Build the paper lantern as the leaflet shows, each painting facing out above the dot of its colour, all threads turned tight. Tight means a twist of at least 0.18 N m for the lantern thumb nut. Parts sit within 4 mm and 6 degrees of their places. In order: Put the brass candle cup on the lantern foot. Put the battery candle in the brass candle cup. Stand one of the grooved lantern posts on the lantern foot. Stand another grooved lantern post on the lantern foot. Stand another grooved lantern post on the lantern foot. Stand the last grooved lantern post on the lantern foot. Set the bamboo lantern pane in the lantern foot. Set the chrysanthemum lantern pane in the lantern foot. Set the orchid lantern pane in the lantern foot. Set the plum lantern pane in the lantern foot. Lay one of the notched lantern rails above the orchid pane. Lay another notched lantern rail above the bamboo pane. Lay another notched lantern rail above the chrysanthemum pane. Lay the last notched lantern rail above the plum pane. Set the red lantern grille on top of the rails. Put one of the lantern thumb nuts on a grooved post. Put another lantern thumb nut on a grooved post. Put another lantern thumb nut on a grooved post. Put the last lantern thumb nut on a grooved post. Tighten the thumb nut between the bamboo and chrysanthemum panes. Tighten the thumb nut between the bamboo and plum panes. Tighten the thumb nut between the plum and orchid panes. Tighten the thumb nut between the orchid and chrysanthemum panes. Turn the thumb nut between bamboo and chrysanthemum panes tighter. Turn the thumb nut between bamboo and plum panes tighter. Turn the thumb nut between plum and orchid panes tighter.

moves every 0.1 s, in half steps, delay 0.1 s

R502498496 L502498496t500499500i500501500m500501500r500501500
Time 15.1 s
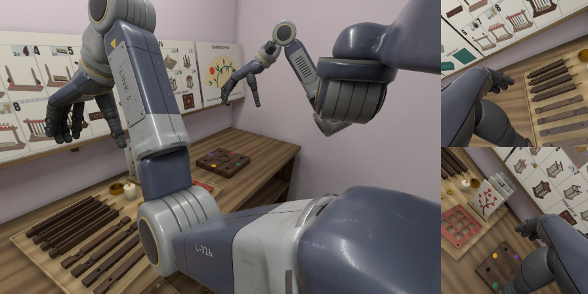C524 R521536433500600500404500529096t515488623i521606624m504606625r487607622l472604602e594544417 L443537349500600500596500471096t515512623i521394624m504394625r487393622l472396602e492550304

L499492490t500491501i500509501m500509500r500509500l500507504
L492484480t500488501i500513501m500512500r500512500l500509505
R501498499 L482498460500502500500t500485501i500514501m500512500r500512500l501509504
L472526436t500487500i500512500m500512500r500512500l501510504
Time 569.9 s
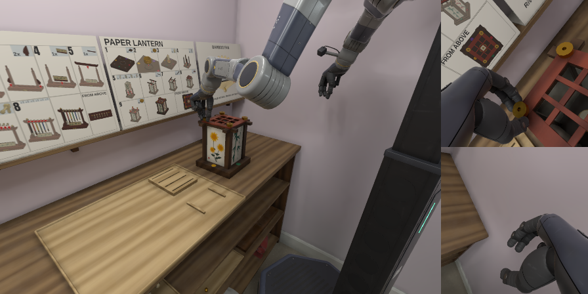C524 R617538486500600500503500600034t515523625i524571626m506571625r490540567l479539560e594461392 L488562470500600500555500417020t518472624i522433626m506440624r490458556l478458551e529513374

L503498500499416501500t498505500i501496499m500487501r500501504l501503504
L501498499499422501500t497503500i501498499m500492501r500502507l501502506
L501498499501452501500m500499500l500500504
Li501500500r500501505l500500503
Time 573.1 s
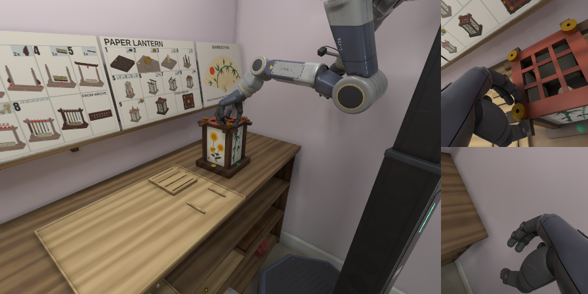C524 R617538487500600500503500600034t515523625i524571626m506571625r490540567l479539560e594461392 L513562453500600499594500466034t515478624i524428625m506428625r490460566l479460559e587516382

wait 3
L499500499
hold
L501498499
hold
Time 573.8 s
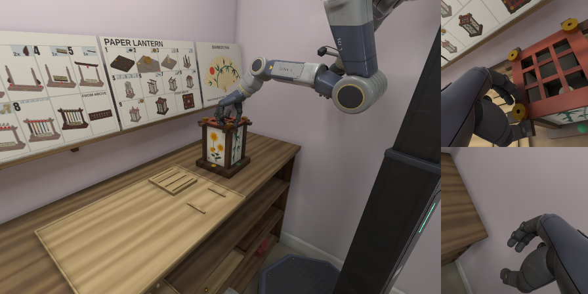C524 R617538487500600500503500600034t515523625i524571626m506571625r490540567l479539560e594461392 L513562453500600499594500466034t515478624i524428625m506428625r490460566l479460559e587516383

hold
Lt500497500i500504500m500503500
Lt500496500i500505500m500504500
Lt500496500i500505500m500504500
Lt500496500i500505500m500504500
Li500505500m500504500
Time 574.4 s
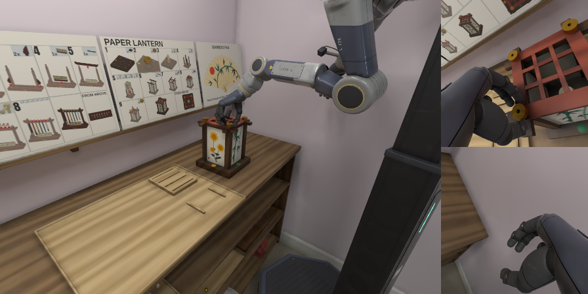C524 R617538487500600500503500600034t515523625i524571626m506571625r490540567l479539560e594461392 L513562453500600499594500466027t515475624i524433625m506432625r490460566l479460559e587516382

Lt500502500i500505500m500504500
Lt500502500i500505500m500504500
Li500500499m500504500
Li500499499m500504500
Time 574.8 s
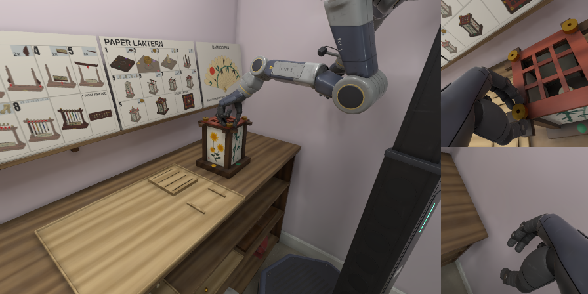C524 R617538487500600500503500600034t515523625i524571626m506571625r490540567l479539560e594461392 L513562453500600499594500466022t515475624i524438626m506437625r490460566l479460559e587516382

Li500499500m500504500
Lt500493499i499503500m500502499
Lt501483496i499508498m500506497r500500497l500500498
Lt501485496
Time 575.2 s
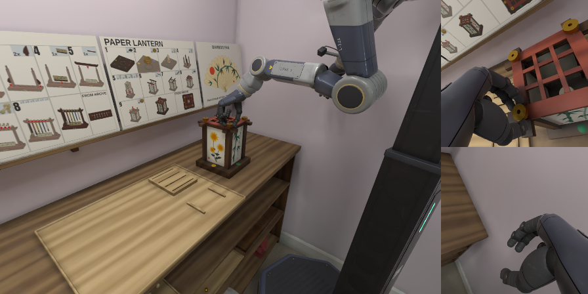C524 R617538487500600500503500600034t515523625i524571626m506571625r490540567l479539560e594461392 L513562453500600499594500466021t515475624i524438625m506440625r490460566l479460559e587516382

L501500499500506500500t502483495i499509497m500508496r500500497l500500497
L501500499500514500500t502481495i498510497m499509496r500500497
L501500499500532500500t502479494m499510496r500500497l501499498
L503500500500550500500t502478493i498512496m499511495r500500497l501499498
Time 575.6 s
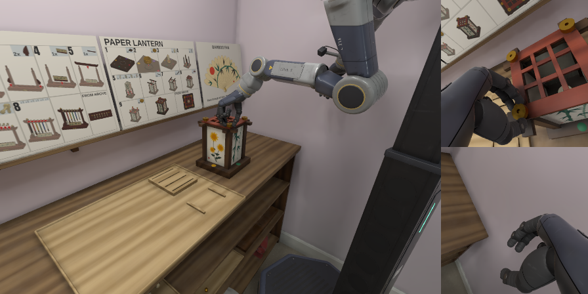C524 R617538487500600500503500600034t515523625i524571626m506571625r490540567l479539560e594461392 L513562453500600499592499461018t515472624i524439625m506440625r490460562l479460556e587516382

L503500500500558500500i498513496m500510496r500500497l500499498
L503500500500556500500t501478492i498514495l500500498
L503500500500536500500t500479493m500508497r500499497l500500498
Lt499478493l500499498
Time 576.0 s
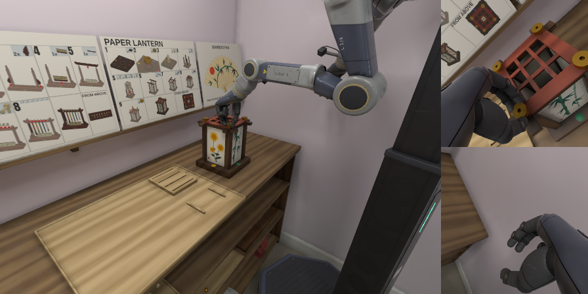C524 R617538487500600500503500600034t515523625i524571626m506571625r490540567l479539560e594461392 L513562453500600499570499429015t517471624i524438625m506443624r490460559l479459553e585517379

Lt500475491i497516494m499509496
Lt500471489i497517494m499510495r500499499l500499499
Lt500477492i498514495m500508496
Lt500492498i500505499m500503499
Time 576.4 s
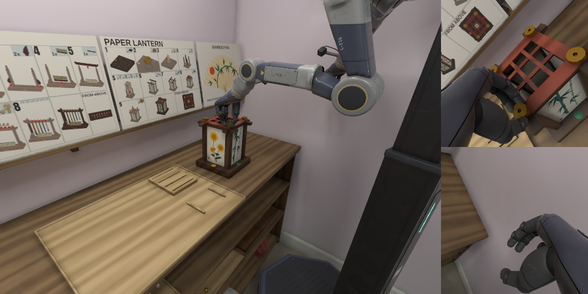C524 R617538487500600500503500600034t515523625i524571626m506571625r490540567l479539560e594461392 L513562453500600499566499425015t517471624i524438625m506443624r490459556l478458551e584517379

L504500499500496500500t500501500i500499500m500499500r500501501l500501501
L506500500500486500500t500502500i500498500m500498500
L507500499500474500500t500503500i500497500m500497500e517494509
L506502497500448500500t500504500i500496500m500496500e534488528
L504502499500422500500t499506500i500492500m500488500r500500502l500500502e534488543
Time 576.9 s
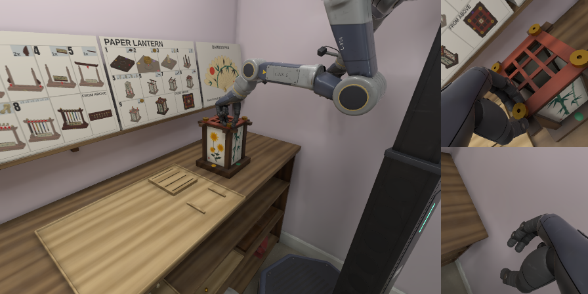C524 R617538487500600500503500600034t515523625i524571626m506571625r490540567l479539560e594460392 L513562453500600499573499432021t517474624i524436626m506440625r491460557l478459552e586516380

L503498500499434501500t499503500i500492500m501487500r500499505l501502503
L499498499500468503500t499501500i500492500r500500505l501502505
Li500497500m500498500r500501503
Lt499500500i500501500m500502500r500501503l500500503
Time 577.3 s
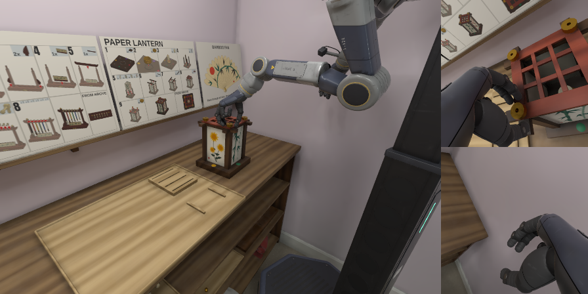C524 R618538487500600500503500600034t515523625i524571626m506571625r490540567l479539560e594461392 L513562453500600499595500468036t516478624i524427625m507426625r491460562l479461556e591515386

Ll500500502
L501498499l500500502
Lt500496500i500505500m500504500r499499502
Li500505500
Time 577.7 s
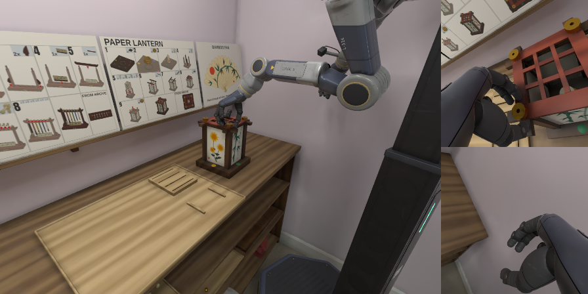C524 R617538487500600500503500600034t515523625i524571626m506571625r490540567l479539560e594461392 L513562453500600500595500468035t515478624i524429625m507428625r491460565l479461559e591515386

Lt500496500i500505500m500504500
Lt500496500i500505500m500504500
Li500505500m500504500
Lt500499500i500505500m500504500
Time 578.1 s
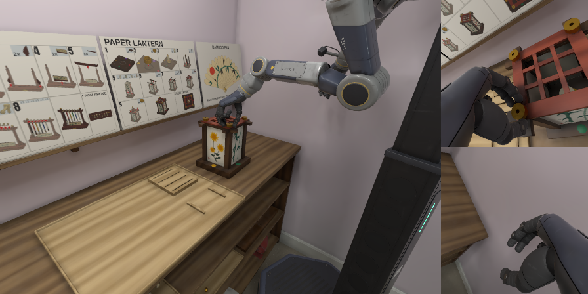C524 R617538487500600500503500600034t515523625i524571626m506571625r490540567l479539560e594461392 L513562453500600499595500468025t515474624i524435625m507433625r490460566l479461560e591515386

Lt500501500i500506500m500504500
Li499500500m500504501
Lm500504500
Lt500499500i499502499m499500500
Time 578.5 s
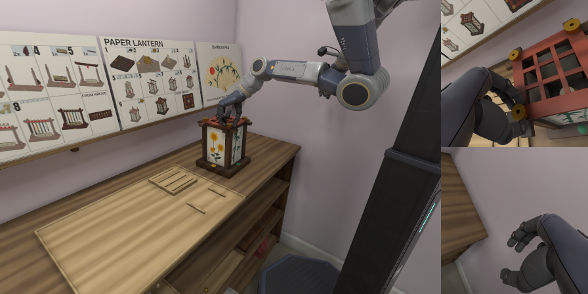C524 R617538487500600500503500600034t515523625i524571626m506571625r490540567l479539560e594461392 L513562453500600500595500468021t515474624i524438626m507438626r490460566l479461560e591515386

Lt501487497i499510497m499505497r500500499l500500499
Lt501480494i499513496m499508496r500500497l501500497
Lt501484496i499510497m500507497
L501498499500506500500t501483495i498511497m500507497r500500497l501499497
L501498499500516500500t501480494i497513496m500508497r500500497l501499497
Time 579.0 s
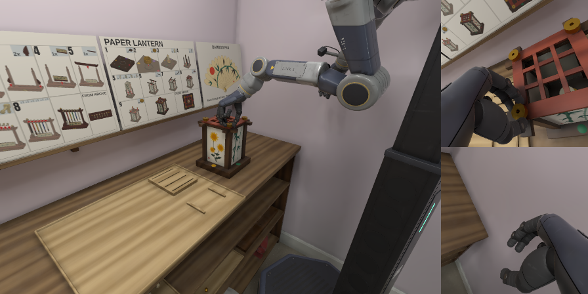C524 R617538487500600500503500600034t515523625i524571626m506571625r490540567l479539560e594461392 L513562453500600499595500468017t516472624i525439625m506440624r490460564l479461557e591515386

L501500499500534500500t501477492i497514495m500509496
L501500499500550500500t501473490i497516494m500510495r500500497l500500498
L503500497500558500500t500470488i497518493m500510495l500500498
L503500500500556500500t498469488m500510495r500499497l500500498
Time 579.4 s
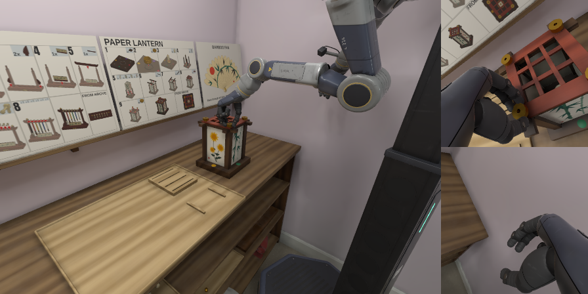C524 R617538487500600500503500600034t515523625i524571626m506571625r490540567l479539560e594461392 L513562453500600499585500447016t519472624i524439626m506442624r490460560l479460554e589515382

L503498500500534500500t496470488i496519492l500499498
Lt494470488r500499498
hold
hold
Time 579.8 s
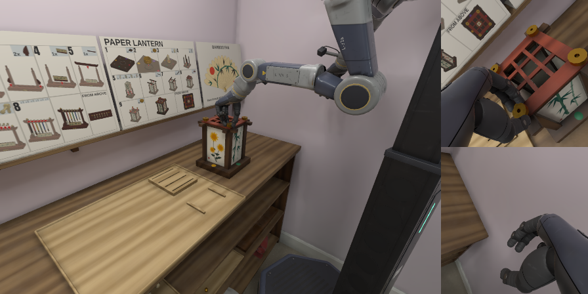C524 R617538487500600500503500600034t515523625i524571626m506571625r490540567l479539560e594461392 L513562453500600500568500427015t522471624i524439626m506442624r490459557l478459552e586516380

Lt493470487r500499499l500499499
Lt495472489i498518493m500509496
Lt496486496i499509497m500505498
L504500499500500500500t500501500i499500500m500501500r500501501l500501501
L504500499500492500500t500502500i499499500m500499500
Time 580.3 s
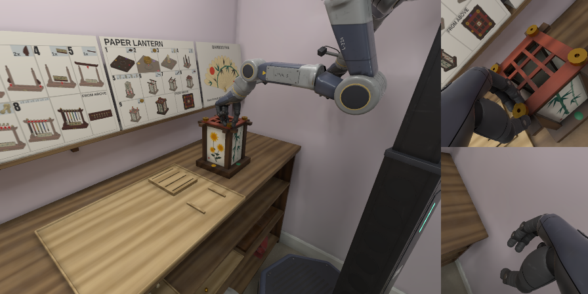C524 R617538487500600500503500600034t515523625i524571626m506571625r490540567l479539560e594460392 L513562453500600500569500427016t522471624i524438626m506441624r490458556l478458551e586516380

L504500499500482500500t499503500i499498500m500497500
L504500499499470499500t499503500i500497500m500496500e514496512
L504500499499460499500t498507500i500490499m500490500r500500502l501500502
L501500499500466500500t496504500i500490499m500489500r500502503l500500503
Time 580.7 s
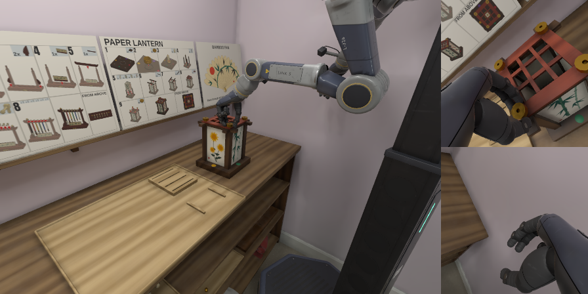C524 R617538487500600500503500600034t515523625i524571626m506571625r490540567l479539560e594461392 L513562453501600499580499440024t521475624i523435626m506437625r490459557l478459552e588516381

L500500500501484501500t495502500i500491499m500492500r500501505l500501503
Li500497500m500498500l501502503
L501498499t498499500i500501500l501502503
Lt498499500i500499500m500500501r500499504l501501504
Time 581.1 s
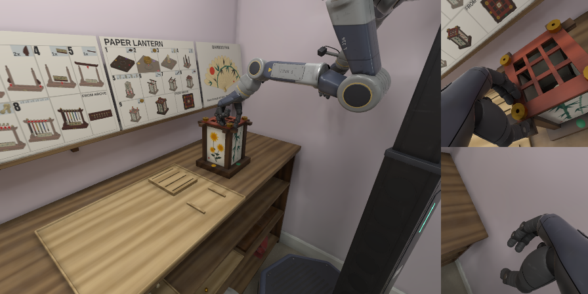C524 R617538487500600500503500600034t515523625i524571626m506571625r490540567l479539560e594461392 L513562453500600500587500450036t516478624i523426625m506428625r490460562l479461556e590515383

Lt499495500i500504500m500504500l500500503
hold
Lt500496500m500505500
Lt500496500i500504500m500504500
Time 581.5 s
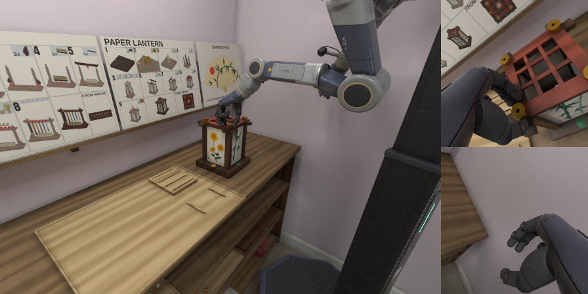C524 R617538487500600500503500600034t515523625i524571626m506571625r490540567l479539560e594461392 L513562453500600500586500450028t515474624i523430625m506432625r490459566l479461559e590515383

Lm500504500
Lt500501500i500504500m500505500
Li500504500m500504500
Lm500505500
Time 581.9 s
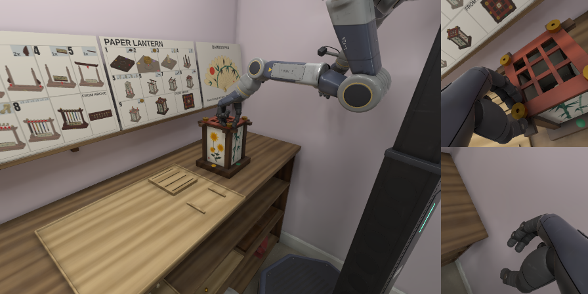C524 R617538487500600500503500600034t515523625i524571626m506571625r490540567l479539560e594461392 L513562453500600500586500450023t515473624i523434625m506437625r490459566l479461559e590515383

Li500504500m501500500
Li500504500m500499500
Li500504500
Lt500492498i500502499m500505498
Lt501482495i499506497m500509496r500500497l501499498
Lt501485496i499506498m500508497
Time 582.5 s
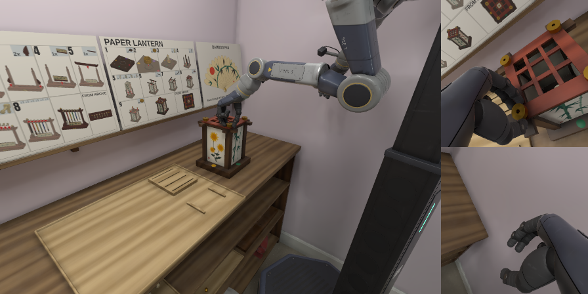C524 R617538487500600500503500600034t515523625i524571626m506571625r490540567l479539560e594461392 L513562453500600500586500450020t515473624i524438625m506439625r490459566l479461559e590515383

L501498499500502500500t501483496i499508498m499509497r500500497l501500497
L501498499500508500500t501481494i498509497m499510496r500500497l500500498
L503500497500532500500t501479494i498510497m499510496l500500498
L503500497500564500500t501478493i498511497m500511496r500500497l500500498
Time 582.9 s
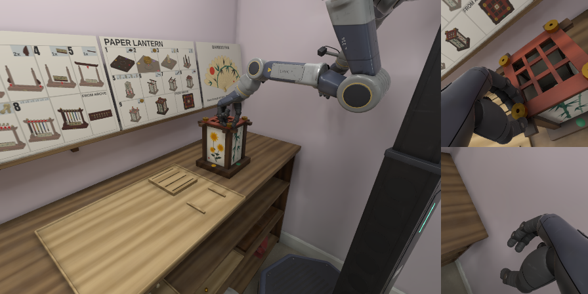C524 R617538487500600500503500600034t515523625i524571626m506571625r490540567l479539560e594461392 L513562453500600500583499445017t516471624i523438625m506440625r490459562l479461556e589515383

L503500497499582499500t500475492i498513496m500513495r500500497l500499498
L503500500500584500500t499473490i498516494m500513494l500499498
L504500502501564499500t500477491i498515494m499510495r500499497l500499498
L507498502501530499500t500474490i498517494l500499498
